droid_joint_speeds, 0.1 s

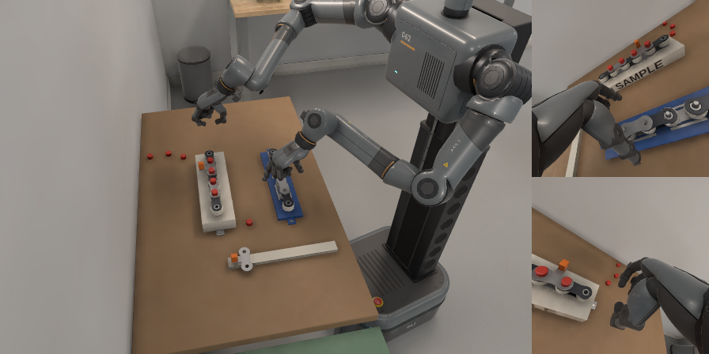R joints 38 73 -58 103 36 -61 79, 620 -366 153, 0 -1 -100, 90 -44 0, 16, tips 17 24 107, 26 69 109, 6 44 75, -13 40 66. L joints 30 13 -64 100 0 -84 71, 488 -92 95, -2 -5 -100, -100 7 2, 70, tips 17 13 122, 29 -103 124, 6 -44 75, -13 -40 66. Torso joints 782. Base. Camera 942 764 1012, -30 -66 -69, -90 43 -2

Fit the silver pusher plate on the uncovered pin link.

[0.00, 0.01, 0.00, 0.00, 0.00, 0.01, 0.00, 0.83, 0.000, 0.000, 0.000, 0.000, 0.000, 0.000, 0.000, 0.000, 0.000, 0.000, 0.000, 0.000, 0.12, 0.16, 0.27, -0.13, 0.21, 0.15, -0.23, 0.45, 0.000, -0.034, -0.004, -0.001, 0.034, -0.002, 0.000, 0.000, 0.000, 0.000, 0.000, 0.000, 0.000, 0.000, 0.000, 0.00]
